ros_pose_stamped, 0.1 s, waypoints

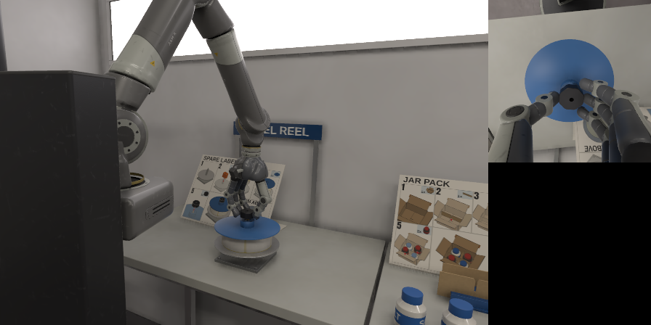R 431 -206 163, 2 3 -100, 37 93 3, 41, tips 0 -30 176, 30 26 177, 0 34 178, -30 27 177. Base. Camera -520 -443 484, 95 25 -17, 26 -96 2
pose: {position: {x: 0.4315, y: -0.2058, z: 0.1635}, orientation: {x: 0.186, y: 0.982, z: 0.016, w: 0.007}}
gripper: {position: 0.0412}
thumb: {thumb_x: 0.0000, thumb_y: -0.0301, thumb_z: 0.1757}
index: {index_x: 0.0303, index_y: 0.0258, index_z: 0.1772}
middle: {middle_x: 0.0000, middle_y: 0.0344, middle_z: 0.1783}
ring: {ring_x: -0.0303, ring_y: 0.0265, ring_z: 0.1768}
base: {forward: 0.0000, left: 0.0000, turn_left: 0.000}

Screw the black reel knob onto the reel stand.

pose: {position: {x: 0.4285, y: -0.2024, z: 0.1615}, orientation: {x: 0.599, y: 0.801, z: 0.015, w: 0.015}}
gripper: {position: 0.0273}
thumb: {thumb_x: 0.0000, thumb_y: -0.0249, thumb_z: 0.1746}
index: {index_x: 0.0303, index_y: 0.0247, index_z: 0.1772}
middle: {middle_x: 0.0000, middle_y: 0.0235, middle_z: 0.1763}
ring: {ring_x: -0.0303, ring_y: 0.0272, ring_z: 0.1766}
